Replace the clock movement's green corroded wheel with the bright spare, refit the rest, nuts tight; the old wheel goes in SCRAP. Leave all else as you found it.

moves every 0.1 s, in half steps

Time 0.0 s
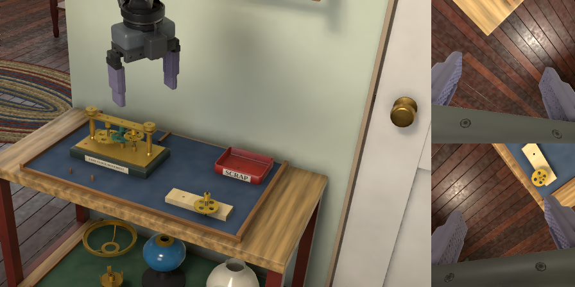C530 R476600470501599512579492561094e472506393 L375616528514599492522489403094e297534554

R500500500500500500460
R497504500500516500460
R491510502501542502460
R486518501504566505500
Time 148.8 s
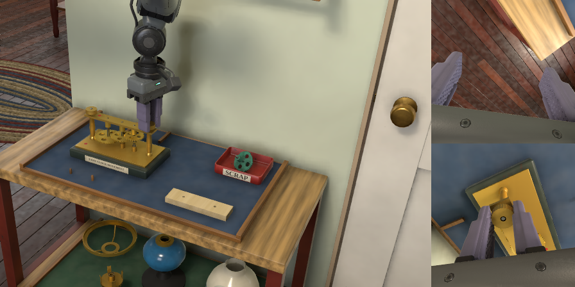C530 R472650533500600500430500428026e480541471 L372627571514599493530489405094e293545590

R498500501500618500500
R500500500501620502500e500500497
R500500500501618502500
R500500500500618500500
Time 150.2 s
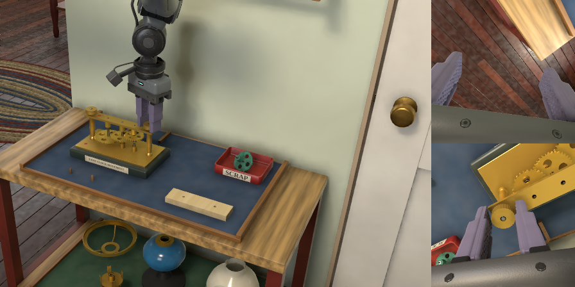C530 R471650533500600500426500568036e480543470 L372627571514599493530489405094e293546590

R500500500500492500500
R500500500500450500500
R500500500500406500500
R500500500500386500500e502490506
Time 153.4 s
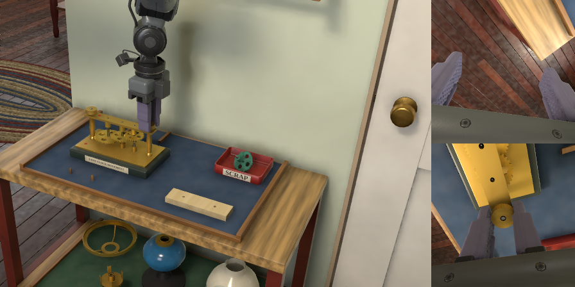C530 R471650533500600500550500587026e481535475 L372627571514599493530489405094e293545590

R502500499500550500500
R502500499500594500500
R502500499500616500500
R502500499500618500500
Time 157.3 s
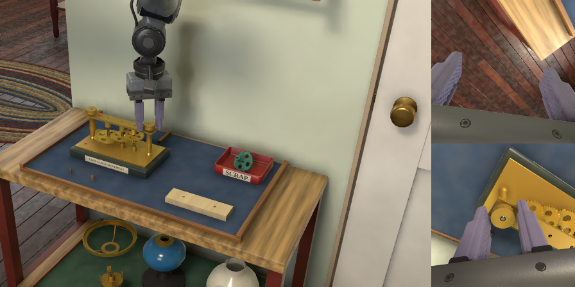C530 R471650533500600500408500460034e480541471 L372627571514599493530489405094e293545590

R500500500500382500500
R499500498500382500500
R500500500500382500500
R500500500500380500500
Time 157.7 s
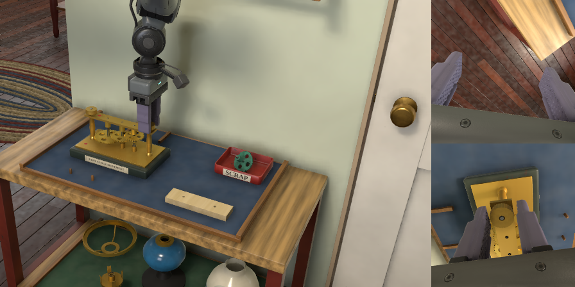C530 R471650533500600500473500404034e480540472 L372627571514599493530489405094e293545590

R500500500500380500500e503486508
R500500500500382500500
R501498502500382500500
R500500500500382500500
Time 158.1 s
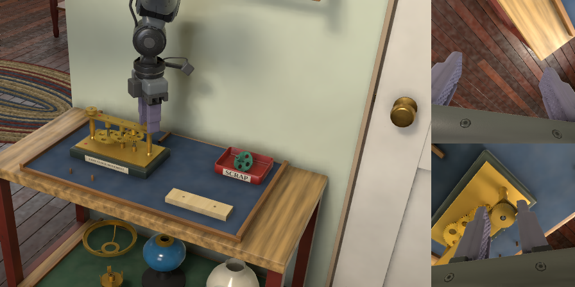C530 R472650533500600500559500419034e481538473 L372627571514599493530489405094e293546590

R499502498500382500500
R500500500500382500500
R501498502500380500500
R500500500500380500500
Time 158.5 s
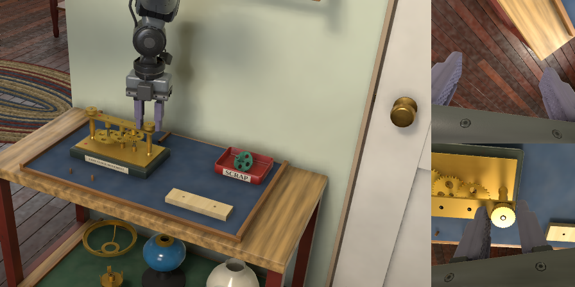C530 R472650533500600500600500496034e481537474 L372627571514599493530489405094e293546590

R500500500500382500500e502486509
R500500500500382500500
R500500500500380500500
R499502498500408500500
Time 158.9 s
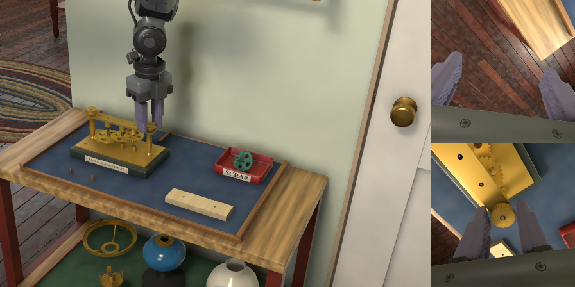C530 R472650533500600500565500576034e481535475 L372627571514599493530489405094e293546590

R500500500500456500500
hold
hold
hold
R500500500500500500466
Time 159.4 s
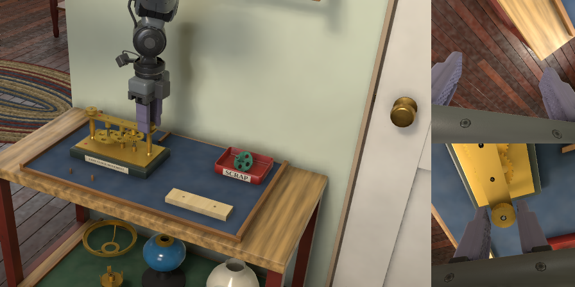C530 R472650533500600500549500587034e481535475 L372627571514599493530489405094e293546590

hold
hold
hold
hold
hold
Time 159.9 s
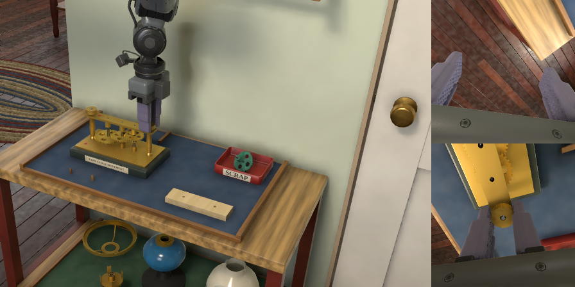C530 R472650533500600500549500587025e481535475 L372627571514599493530489405094e293546590

R499500498500528500500
R499500498500574500500
R499500498500606500500
R499500498500618500500
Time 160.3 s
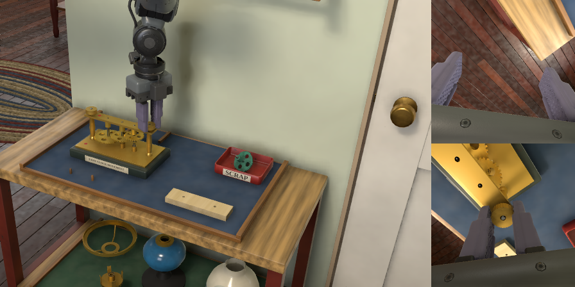C530 R472650533500600500584500555025e481536474 L372627571514599493530489405094e293546590

R500500500500620500500
R500500500500618500500e499504496
R500500500501618502500
R500500500500620500500
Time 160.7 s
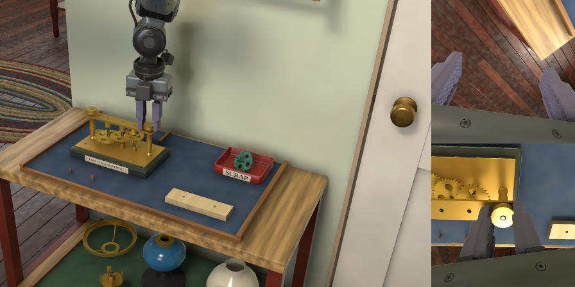C530 R471650533500600500595500469025e481538473 L372627571514599493530489405094e293545590

R500500500500620500500
R500500500500618500500e500502497
R500500500500618500500
R500500500500620500500
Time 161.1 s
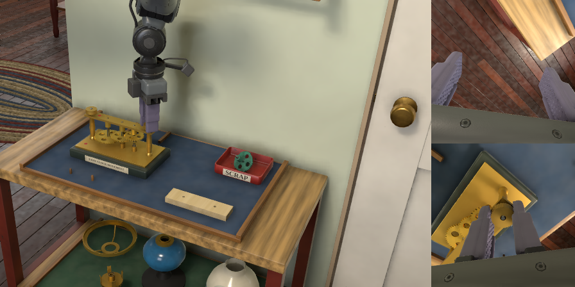C530 R471650533500600500535500406025e481539473 L372628571514599493530489405094e293546590

R500500500500620500500
R500500500500618500500
R500500500500618500500
R500500500500618500500e499504498
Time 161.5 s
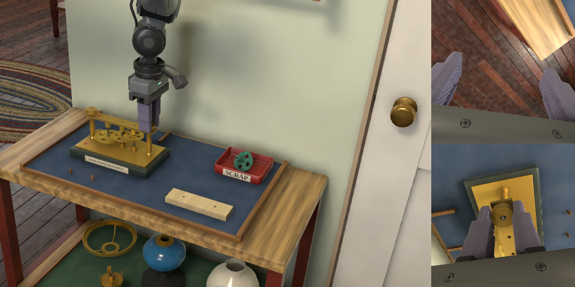C530 R471650533500600500448500415025e480541471 L372627571514599493530489405094e293546590

R499500498500620500500
R499500498500620500500
R499500498500618500500
R499500498500618500500e500500497
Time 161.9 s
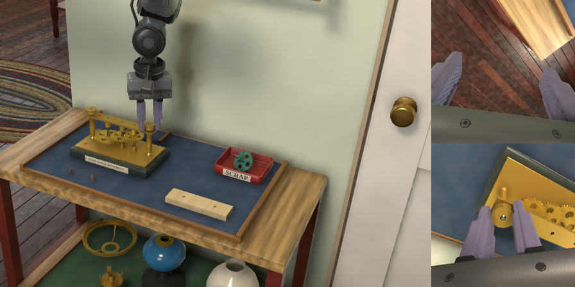C530 R472650533500600500401500488025e480542471 L372627571514599493530489405094e293546590

R499500498500618500500
R499500498500618500500
R499500498500592500500
R499500498500544500500
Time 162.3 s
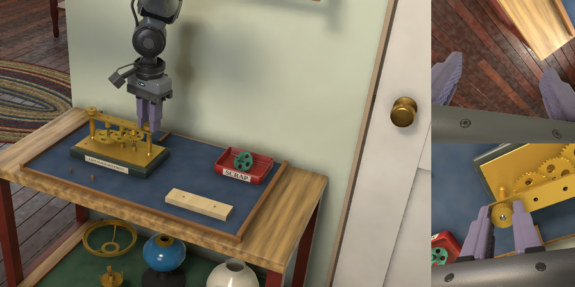C530 R472650533500600500423500564025e480543470 L372627571514599493530489405094e293546590

R499500498500512500500
hold
hold
R499500498500498500510
R499500498500498500509
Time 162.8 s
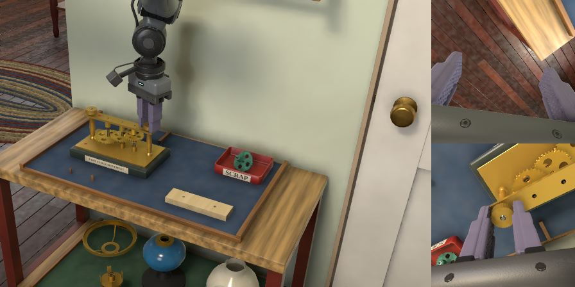C530 R472650533500600500427500568025e480543470 L372627571514599493530489405094e293546590

hold
hold
R501500502500472500500
R501500502500426500500
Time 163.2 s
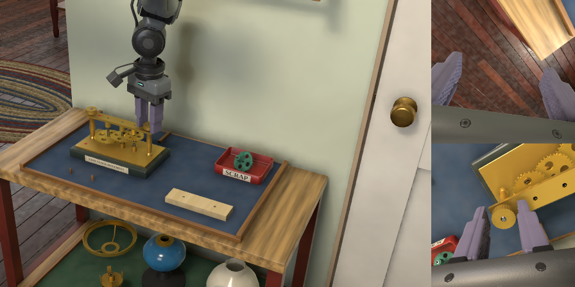C530 R471650533500600500425500566035e480543470 L372627571514599493530489405094e293546590

R500500500500394500500
R500500500500382500500
R500500500500380500500e502490506
R500498500500382500500
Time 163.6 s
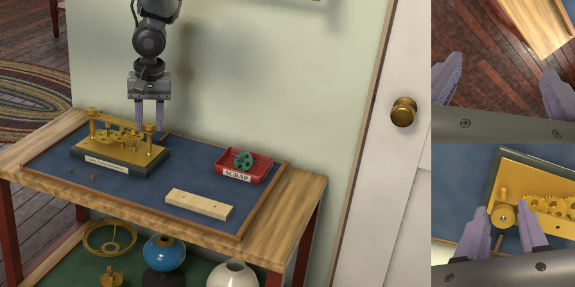C530 R471650533500600500402500482034e480542471 L372627571514599493530489405094e293546590

R500500500500382500500
R500500500500380500500
R500500500500380500500
R501500502500382500500e502490506
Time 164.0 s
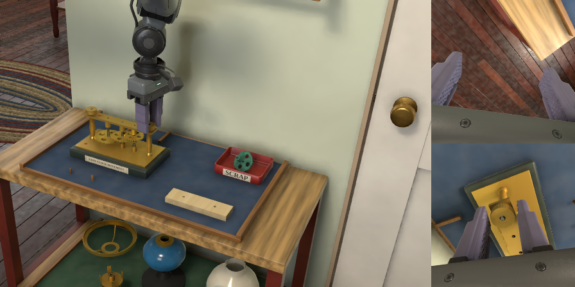C530 R471650533500600500453500412034e480541471 L372627571514599493530489405094e293546590

R500500500500382500500
R500500500500382500500
R500500500500382500500
R500500500500382500500
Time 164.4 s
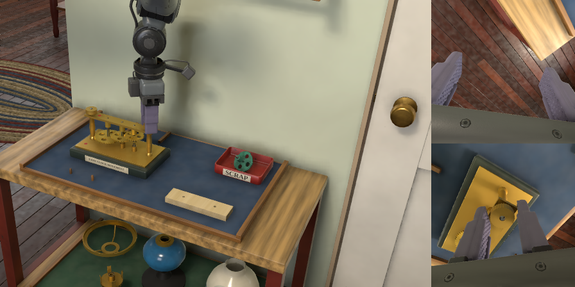C530 R472650533500600500540500408034e481539473 L372627571514599493530489405094e293546590

R500500500500382500500e502488506
R500500500500380500500
R501498502500380500500
R500500500500382500500
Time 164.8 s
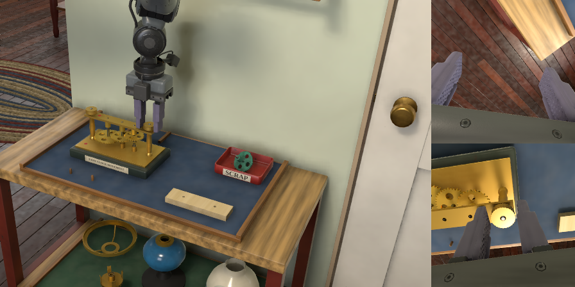C530 R472650533500600500597500474034e481537474 L372627571514599493530489405094e293546590

R500500500500382500500
R500500500500382500500e502486506
R500500500500382500500
R500500500500382500500
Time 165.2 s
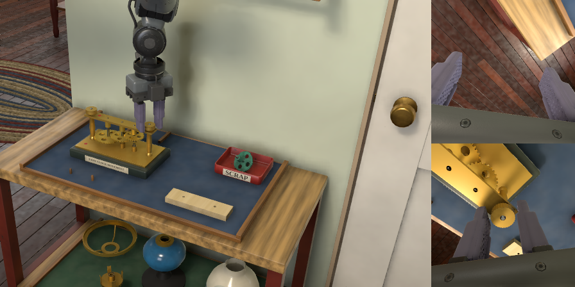C530 R472650533501600500581500559034e481535475 L372627571514599493530489405094e293546590

R499500498500408500500
R500500500500454500500
hold
hold
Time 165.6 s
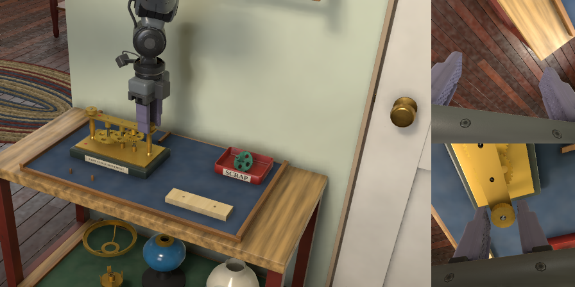C530 R472650533500600500549500587034e481535475 L372627571514599493530489405094e293546590

hold
R500500500500500500466
hold
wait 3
R500500500
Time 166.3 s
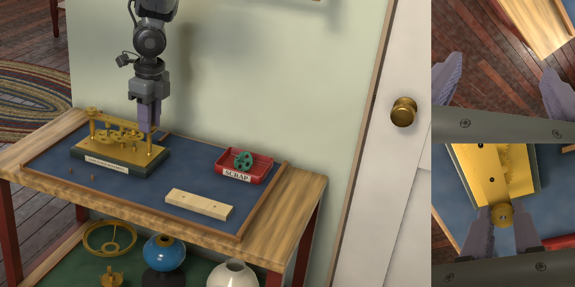C530 R472650533500600500549500587026e481535475 L372627571514599493530489405094e293546590

hold
hold
R500500500500528500500
R500500500500576500500
R500500500500608500500
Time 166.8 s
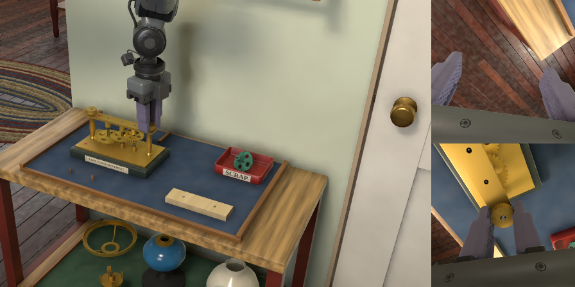C530 R472650533500600500570500571026e481536475 L372627571514599493530489405094e293546590

R500500500501616502500
R500500500501618502500
R500500500500620500500e500500500
R500500500498618501500
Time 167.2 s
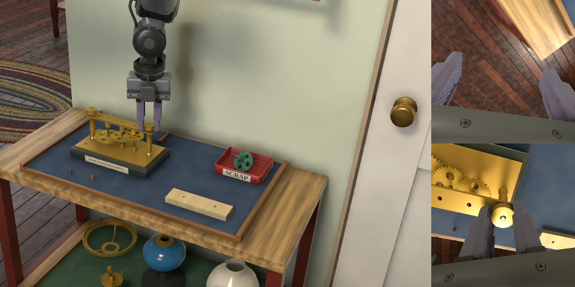C530 R472650533500600500599500490026e481537474 L372627571514599493530489405094e293546590

R500500500498618501500
R500500500500620500500
R500500500500620500500
R500500500500618500500
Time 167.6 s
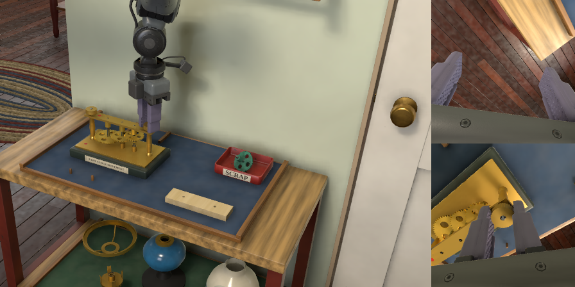C530 R471650533500600500554500416026e481539473 L372627571514599493530489405094e293546590

R500500500500618500500
R500500500500620500500
R500500500500620500500e500500500
R500500500500618500500
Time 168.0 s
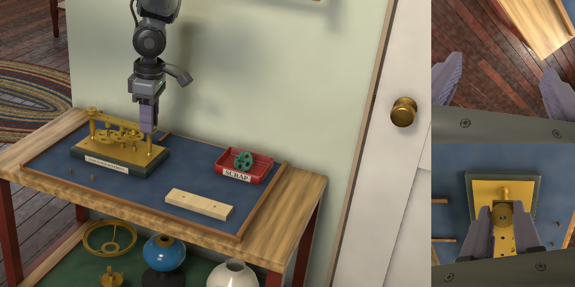C530 R471650533500600500468500405026e481540472 L372627571514599493530489405094e293546590

R500500500500618500500
R500500500500620500500
R500500500500618500500
R500500500500618500500
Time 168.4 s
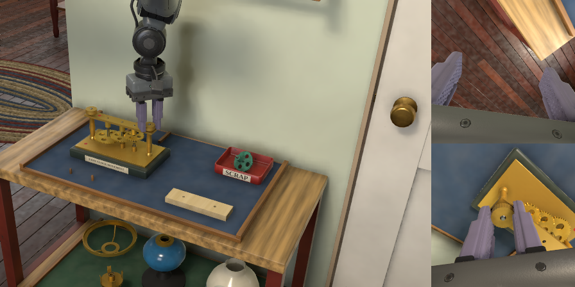C530 R471651533500600500406500466026e480542471 L372627571514599493530489405094e293546590

R500500500500618500500
R500500500500620500500
R500500500500620500500e500500500
R500500500500592500500
